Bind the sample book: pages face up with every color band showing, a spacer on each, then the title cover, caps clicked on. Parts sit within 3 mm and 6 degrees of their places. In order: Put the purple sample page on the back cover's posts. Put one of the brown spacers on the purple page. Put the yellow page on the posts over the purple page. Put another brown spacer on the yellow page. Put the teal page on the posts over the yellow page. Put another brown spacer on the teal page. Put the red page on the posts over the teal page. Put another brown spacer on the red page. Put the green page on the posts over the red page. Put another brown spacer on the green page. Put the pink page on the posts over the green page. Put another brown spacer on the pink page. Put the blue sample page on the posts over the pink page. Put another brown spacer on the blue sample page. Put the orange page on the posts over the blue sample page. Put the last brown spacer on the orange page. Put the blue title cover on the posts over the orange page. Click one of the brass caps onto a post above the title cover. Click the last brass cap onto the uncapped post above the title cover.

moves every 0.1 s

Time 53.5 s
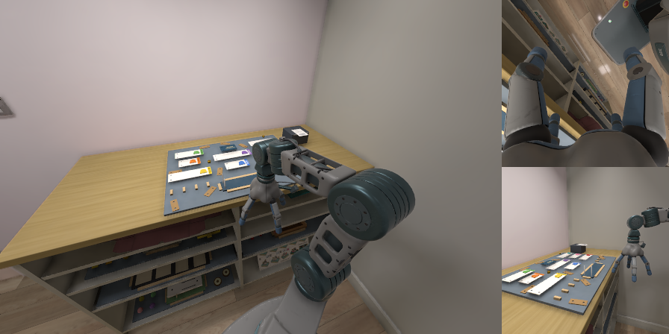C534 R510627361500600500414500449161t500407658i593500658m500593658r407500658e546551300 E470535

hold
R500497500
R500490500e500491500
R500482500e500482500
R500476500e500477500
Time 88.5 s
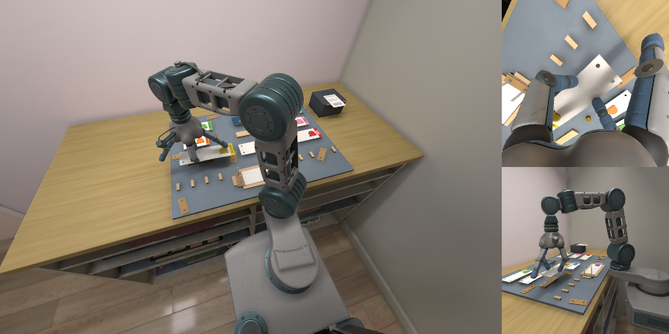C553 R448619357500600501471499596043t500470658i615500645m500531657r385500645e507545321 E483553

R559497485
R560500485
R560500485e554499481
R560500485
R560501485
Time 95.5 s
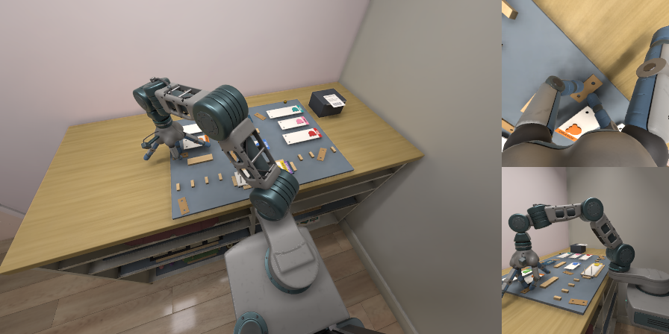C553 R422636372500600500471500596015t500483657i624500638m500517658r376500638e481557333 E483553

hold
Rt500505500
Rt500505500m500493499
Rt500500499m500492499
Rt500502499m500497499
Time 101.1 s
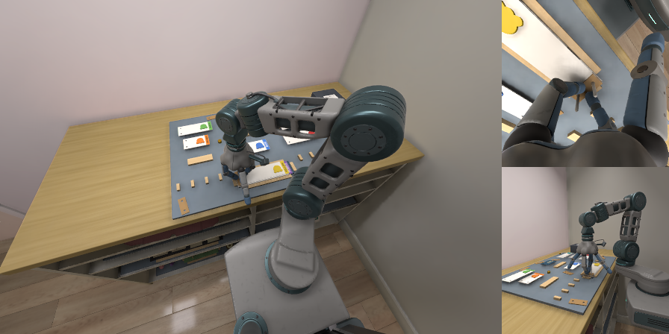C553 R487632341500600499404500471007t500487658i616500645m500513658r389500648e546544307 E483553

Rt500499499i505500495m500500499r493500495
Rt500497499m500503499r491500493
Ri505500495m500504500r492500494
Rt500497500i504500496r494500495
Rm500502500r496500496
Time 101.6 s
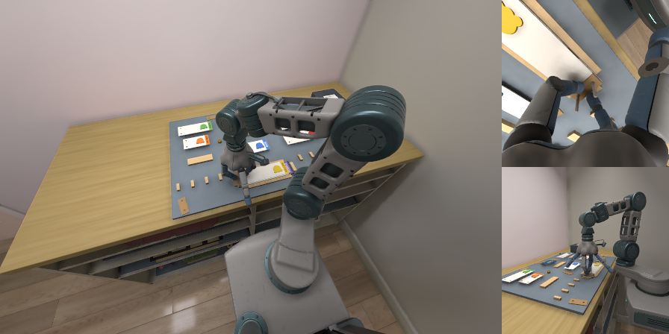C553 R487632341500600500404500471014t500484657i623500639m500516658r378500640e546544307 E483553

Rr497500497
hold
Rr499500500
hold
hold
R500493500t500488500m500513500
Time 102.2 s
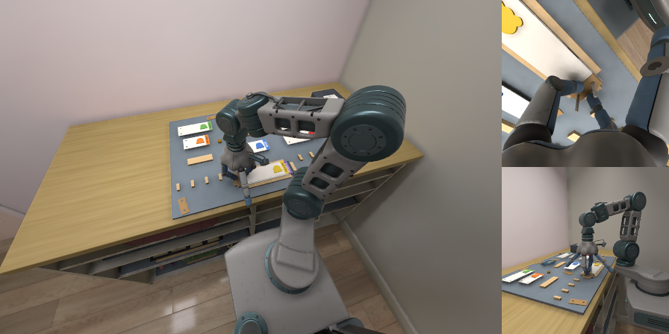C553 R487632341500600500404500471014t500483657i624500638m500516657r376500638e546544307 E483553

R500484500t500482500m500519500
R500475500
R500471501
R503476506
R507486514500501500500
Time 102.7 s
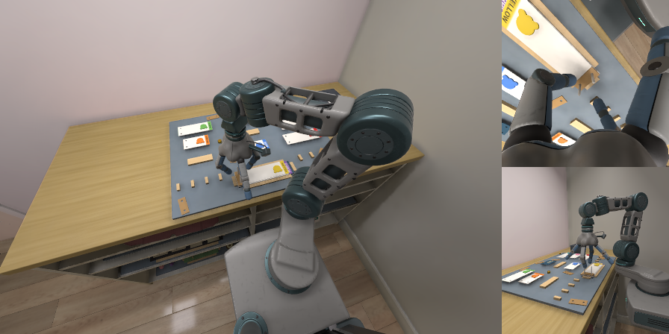C553 R487620342500600500404500471051t500465657i624500638m500535657r376500638e548544306 E483553

R513495528500506500500
R519501541500511500500
R523504551500518500500
R525505555501524500500
R526505557501527500500
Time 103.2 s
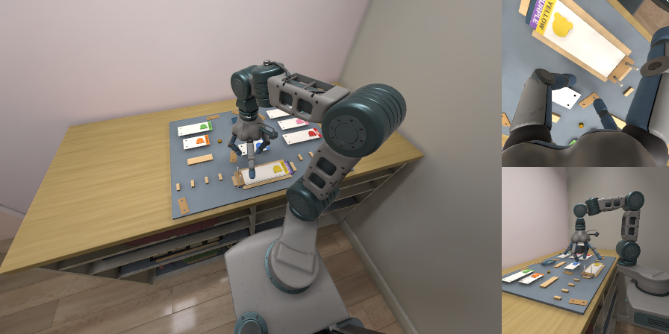C553 R496620361500600499400499491051t500465657i624500638m500535657r376500638e543543310 E483553

R526505558501528500500
R527505558501528500500
R526506557501528500500e493508536
R526506557502528499500e494511539
R527506558502528499500
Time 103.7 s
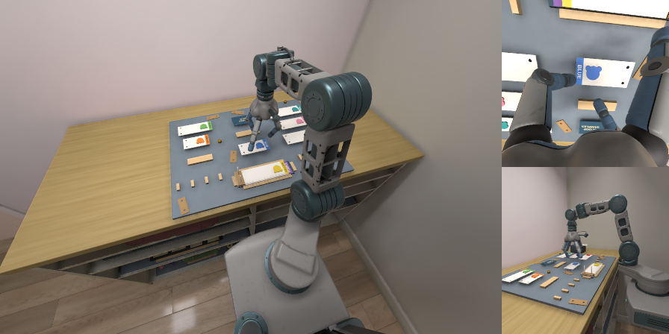C553 R511623394499600499410500544051t500465657i624500638m500535657r376500638e537546328 E483553

R526505558502528500500
R525505558501528500500
R525505557501527500500
R523506554502526500500
R520505548502524500500
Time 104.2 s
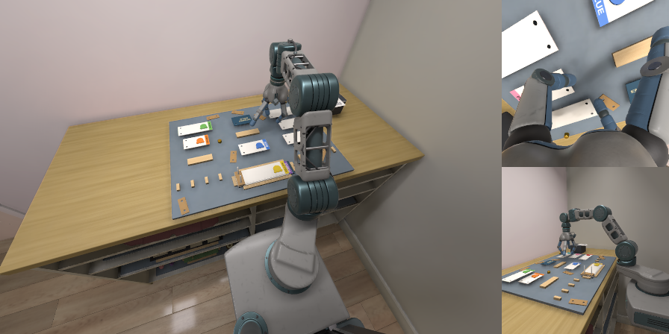C553 R525625424499600500442499581051t500465657i624500638m500535657r376500638e535558352 E483553

R518504542501520500500
R514505535501517499500
R511506529501514499500
R507506522501511500500
R505506516501507500500
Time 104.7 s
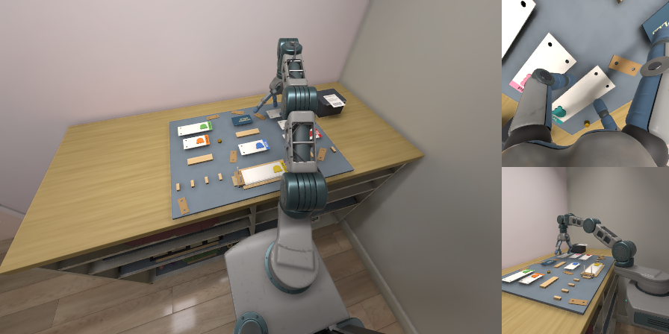C553 R533628441500600501468499595051t500465657i624500638m500535657r376500638e533576369 E483553

R503504509501504500500
R502501503
hold
hold
hold
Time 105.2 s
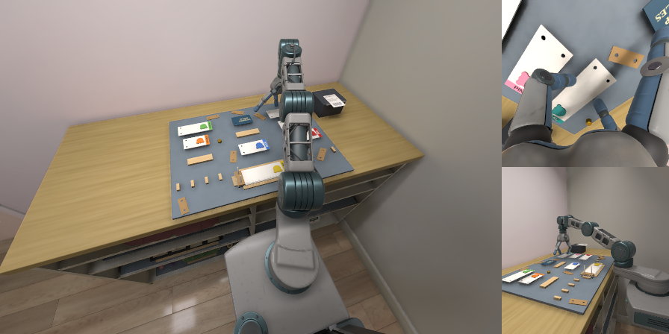C553 R533629443500600501472499596051t500465657i624500638m500535657r376500638e533580372 E483553

hold
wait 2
R500504501
R500508503
R500511504
R500510504
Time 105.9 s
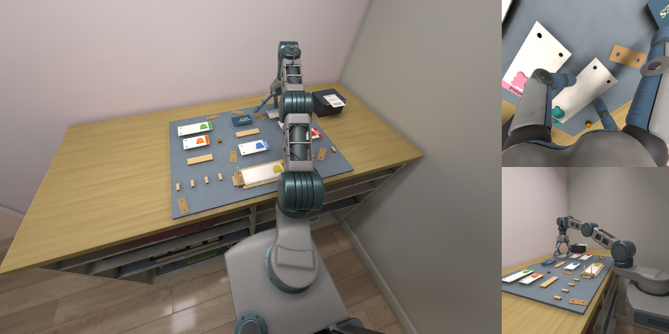C553 R533632444500600501472499596051t500465657i624500638m500535657r376500638e533581372 E483553

R500507502
hold
hold
Rt500504500m500495500
hold
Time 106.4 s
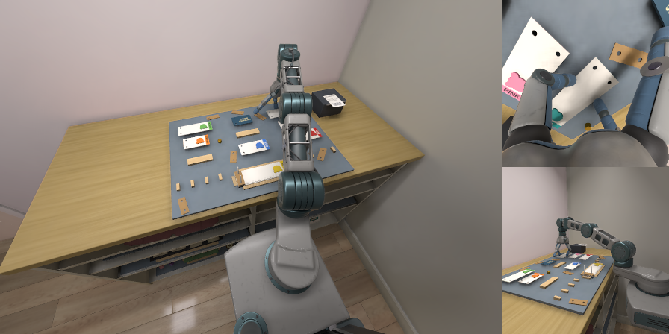C553 R533633444500600501472499596050t500466657i624500638m500535657r376500638e533582373 E483553

Rt500504500m500495500
Rt500504500m500495500
Rt500504500m500495500
Rt500501500i499500502m500496499
Rt500501499i497500503r502500502
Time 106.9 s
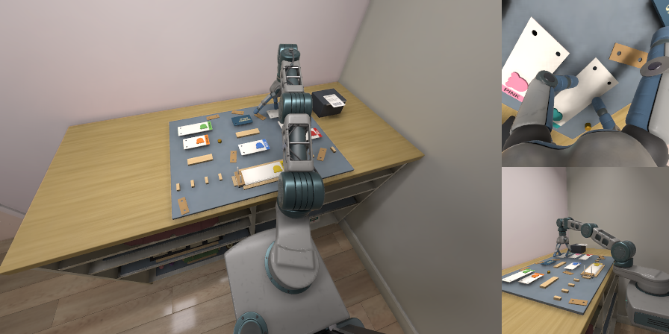C553 R533633444500600501472499596043t500470658i624500638m500531659r376500638e533582373 E483553

Ri495500504r503500503
Ri495500504
Ri495500504r502500502
hold
hold
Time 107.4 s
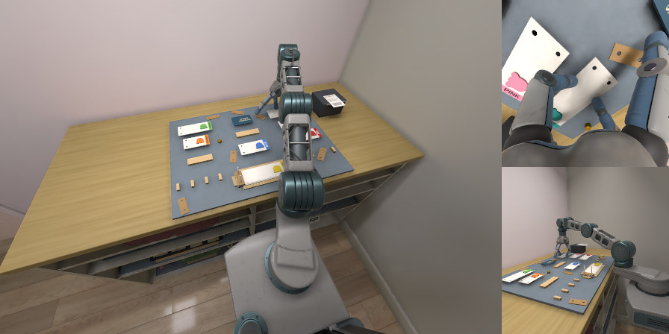C553 R533633444500600501472499596043t500469657i618500643m500530658r379500641e533582373 E483553

R500495498
R499490496
R498489494
R496491493
R495493489
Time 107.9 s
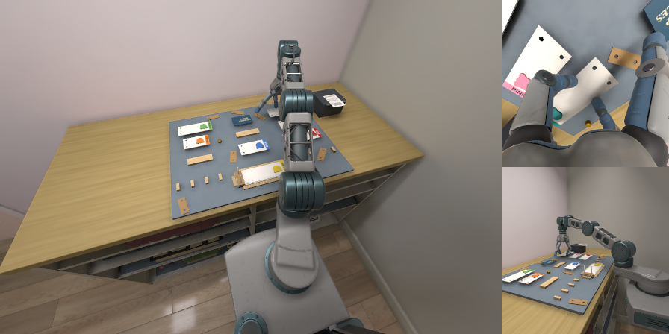C553 R533630442500600501472499596043t500469657i617500644m500530658r380500642e533577370 E483553

R495495486
R495495482
R494496481
R492496478
R490496474e497474474
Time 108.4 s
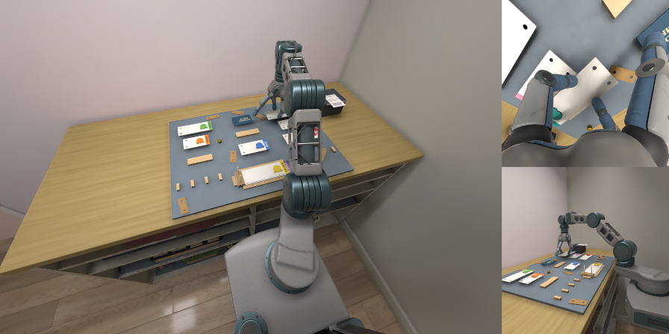C553 R529627433500600502472498596043t500469657i617500644m500530658r380500642e534564360 E483553

R489496469e496473471
R487496465e498475468
R486496459e500476464
R483495454e500477460
R480494447e501479455
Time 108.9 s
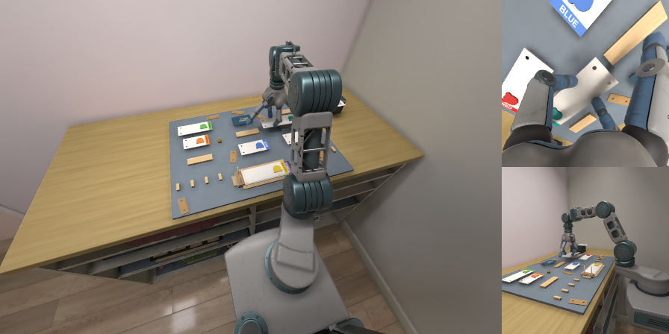C553 R522625413500600502472498596043t500469657i617500644m500530658r380500642e533550341 E483553

R479494442e502481452
R478494438498499500500e504485450
R477493437
R477493437
R477493437
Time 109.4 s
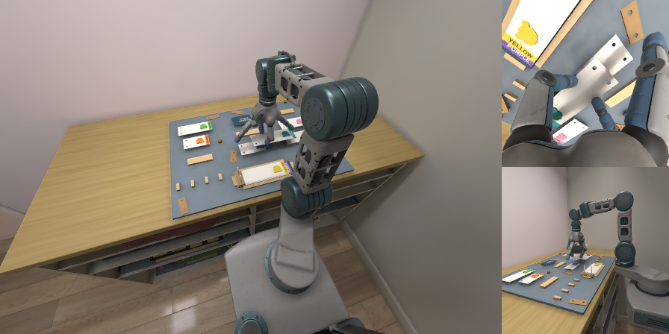C553 R511622382500600502471498596043t500469657i617500644m500530658r380500642e536543314 E483553

R477494437498500500500
R477494438e520506465
R478495443e522509473
R482496449
R486500462
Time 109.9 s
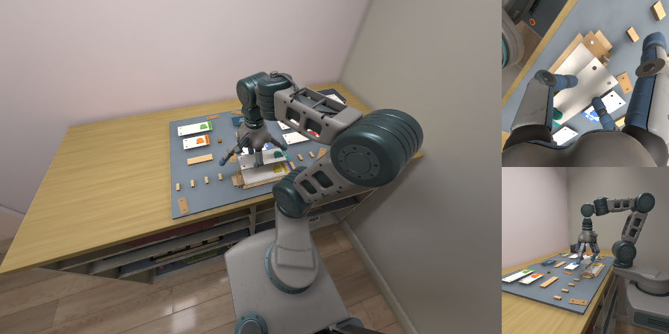C553 R499619351500600502471498596043t500469657i617500644m500530658r380500642e547548296 E483553

R491503476
R495502489
hold
hold
R501500500499500500500
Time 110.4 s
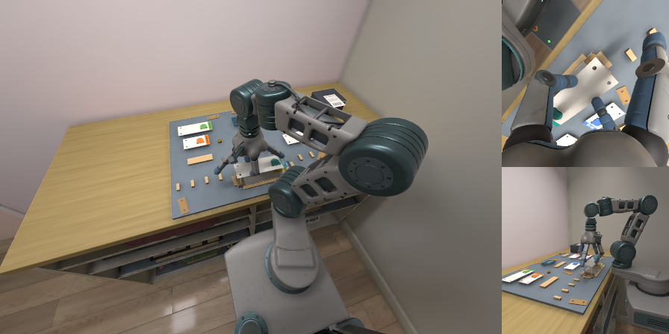C553 R497620344500600501471499596043t500469657i617500644m500530658r380500642e549549294 E483553

hold
R500500500
hold
hold
R500502500
R500504500
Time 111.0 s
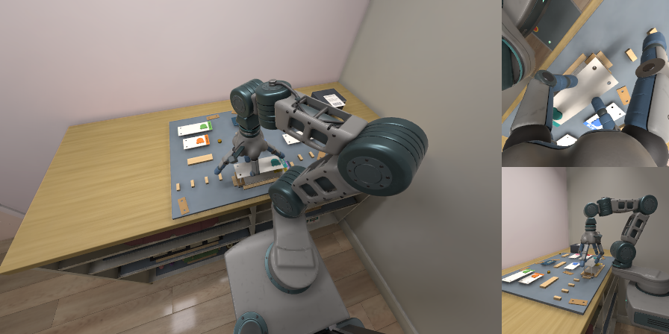C553 R497620344500600500471500596043t500469657i617500644m500530658r380500642e548549294 E483553

R500505500
R500504500
R500502500
hold
hold
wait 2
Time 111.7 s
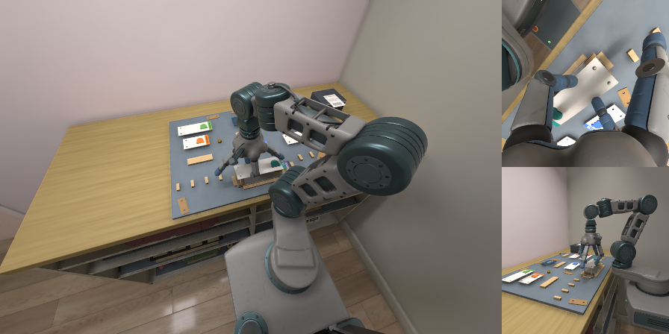C553 R497622344500600500471500596043t500469657i617500644m500530658r380500642e548549294 E483553

R500505500
R500511500
R500515500
R500517500
R500516500
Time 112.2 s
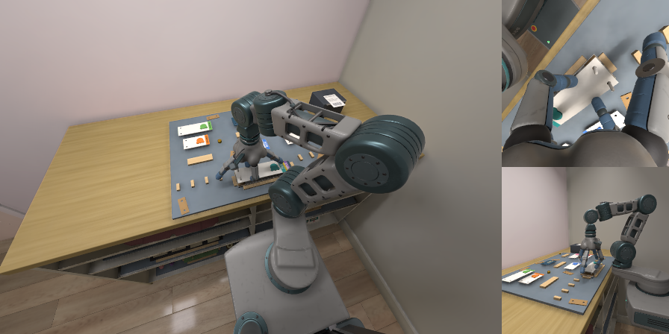C553 R497628344500600500471500596043t500469657i617500644m500530658r380500642e547548295 E483553

R500513500i499500501r501500501
R500507500t500501500i501500499m500499499r500500499
Rt500498500i505500496m500502499r498500498
Rt500497500i507500494m500504500r496500496
Rt500496500i507500494m500505500
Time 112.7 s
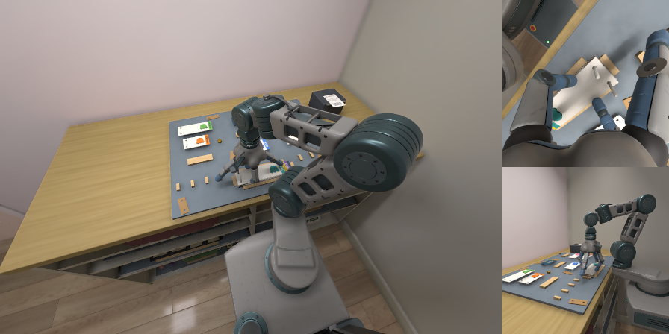C553 R497631344500600500471500596047t500467657i621500641m500532657r378500640e547548296 E483553

Rt500498500
Ri502500498m500502500
hold
hold
R500491500t500512500m500488500
R498481499500498500500
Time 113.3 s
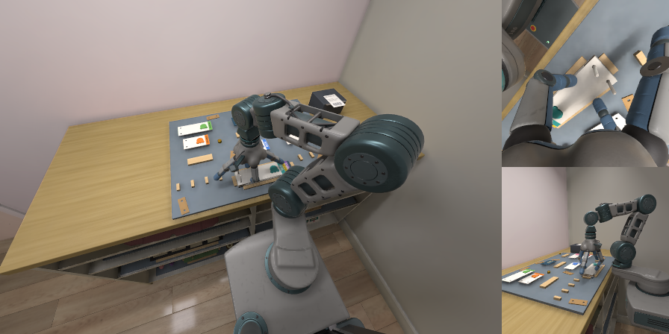C553 R497629344500600500471500596041t500470658i624500638m500531658r376500638e547548295 E483553

R492471496500491500500t500512500m500488500
R482466491500482500500
R468474484500472500500t500503499i497500503m500496499r501500501
R456488478500464500500t500505500i500500501m500495500r500500499
R449499475500459499500t500501500m500499500
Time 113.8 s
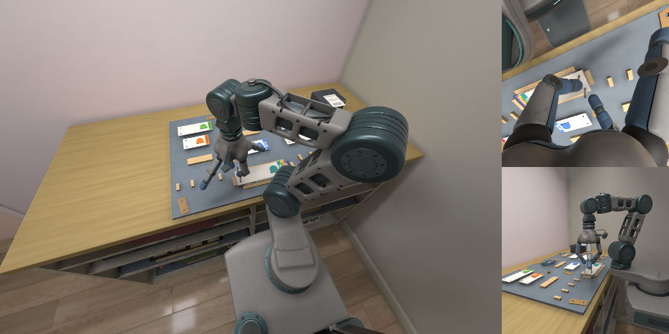C553 R484617338500600501437499578022t500480657i623500639m500521657r377500639e545548300 E483553

R447505474500458500500t500501500i498500501m500497499r502500501
R447508473499459500500t500502500i501500499m500497500r499500500
R448508473499459500500t500503499i499500501m500497499r500500501
R447508473499459501500i497500502r501500501
R448509474500459501500t500499500i501500499m500501500r499500500
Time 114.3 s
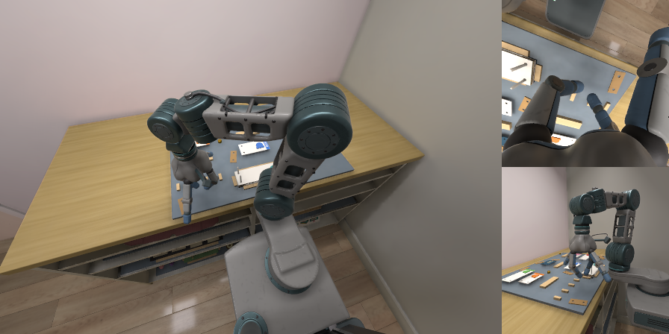C553 R454621323501600500400501505015t500483657i621500640m500517657r377500639e526544309 E483553

R452514476500461501500t500501500i499500501m500498500r502500501
R458518478500465501500i498500502r503500503
R472519485500473501500i496500504r505500504
R486517493500482501500r505500504
R496511499499492501500t500499501i504500496m500501501r496500497
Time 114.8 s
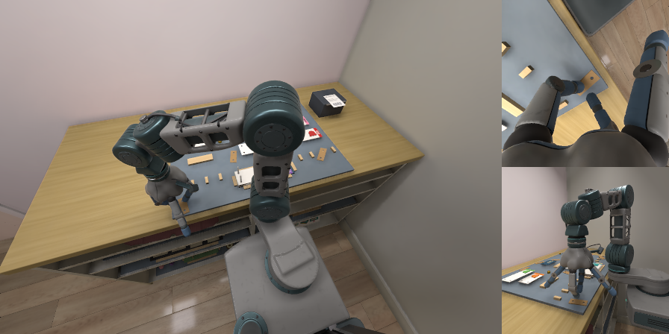C553 R439629315501600501410501457013t500484657i619500643m500516657r381500643e507543310 E483553

R499504501499498501500
hold
Ri502500498
hold
hold
hold
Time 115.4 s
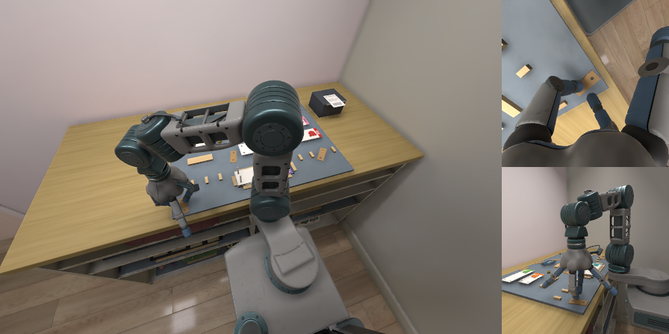C553 R438630315500600500410500456015t500483658i624500638m500517658r376500638e507544310 E483553

R501506500
R501511500
R501513500
R500512500
R500507500
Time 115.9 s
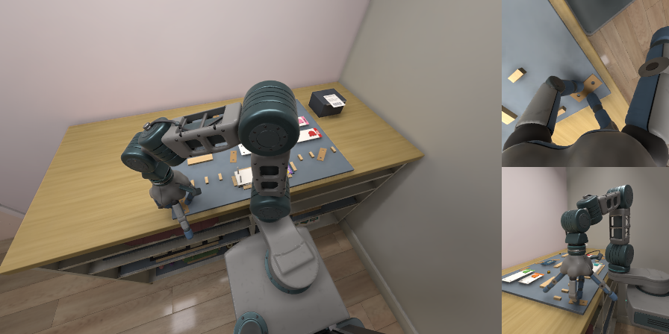C553 R438636315500600500410500456015t500483658i624500638m500517658r376500638e505544310 E483553

hold
hold
Rt500505500m500495500
hold
Rt500506500m500494500
Rt500506500m500494500
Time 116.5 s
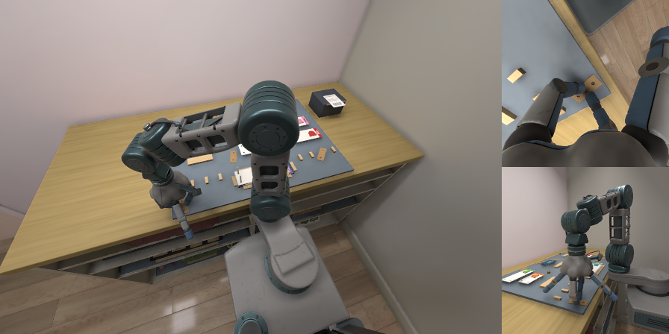C553 R438636315500600500410500456007t500487658i624500638m500513658r376500638e505544310 E483553

Rt500502499m500497499
Rt500504497i496500504m500494496r503500502
Ri493500506r505500504
Rr506500505
Rt500504498r506500505
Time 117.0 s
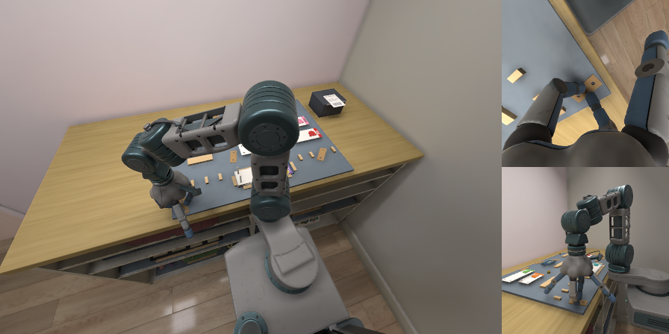C553 R438636315500600500410500456007t500487658i619500643m500513658r380500641e505544310 E483553

Ri495500504r505500504
Ri495500504r506500504
R500499500r505500504
R500493500
R501484501500501500500
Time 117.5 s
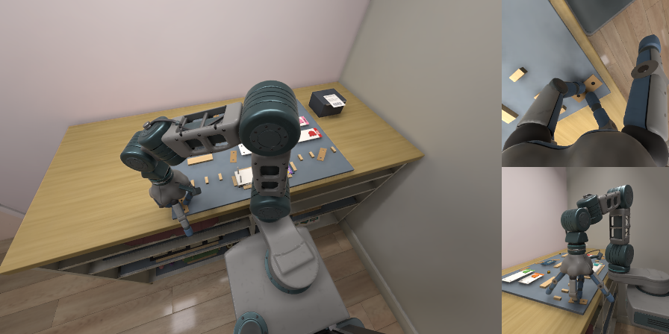C553 R438634315500600500410500456007t500487658i613500647m500513658r387500647e506544310 E483553

R505471503
R512462507500502500500
R526465514500503500500
R540475522500504500500
R550487527500505499500
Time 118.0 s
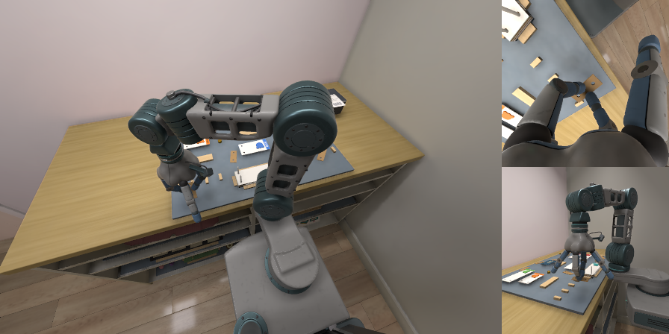C553 R451618322499600500408499461007t500487658i613500647m500513658r388500648e520544310 E483553

R555495530500505499500
R556500531500505499500
R556501530500505499500
R552501528501505499500
R545502524501504499500
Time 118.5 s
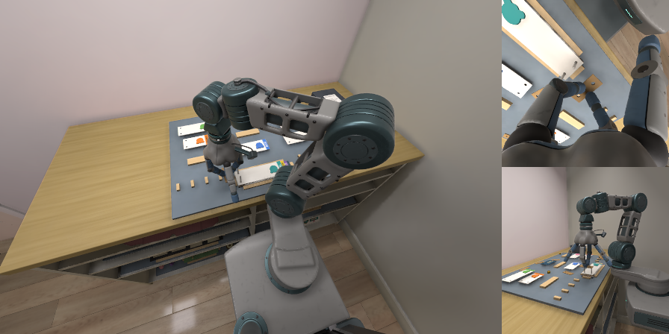C553 R479618337499600500405500469007t500487658i613500647m500513658r388500648e542546305 E483553

R532504518500503499500
R519506511
R508504505
hold
R500500500
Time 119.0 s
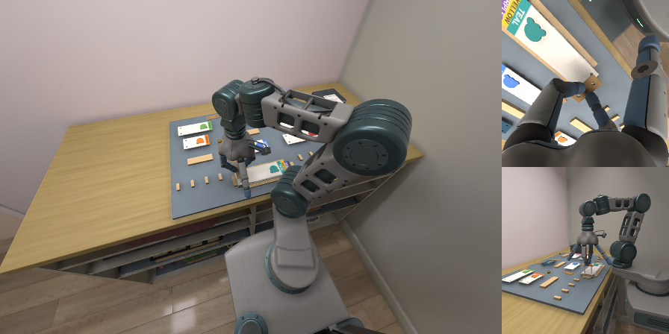C553 R487620341500600500404500471007t500487658i613500647m500513658r388500648e546546302 E483553

hold
R500500500
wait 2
R500501500
R500503500
R500505500
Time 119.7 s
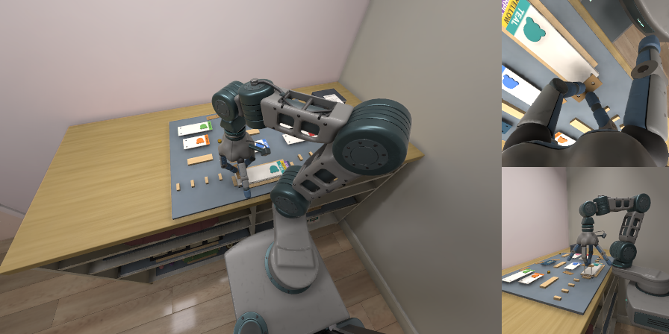C553 R487620341500600500404500471007t500487658i613500647m500513658r388500648e546546302 E483553

R500506500
R500506500
R500506500
R500506500
R500506500
